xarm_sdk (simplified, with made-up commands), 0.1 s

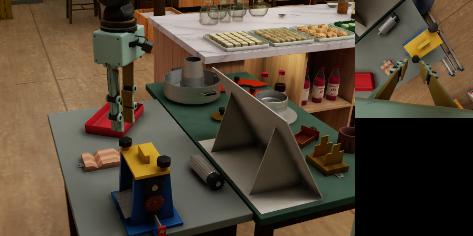R 579 -477 253, 0 0 -100, 69 73 0, 45. Base. Camera 811 558 756, -31 -85 -43, -94 34 1
arm.set_servo_cartesian([579.2, -476.8, 252.9, 179.8, 0.1, 136.7])
arm.set_gripper_position(216)
base.move(0.0, 0.0, 0.0)

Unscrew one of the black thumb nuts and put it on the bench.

arm.set_servo_cartesian([578.2, -467.9, 247.9, 179.7, -0.3, 128.2])
arm.set_gripper_position(215)
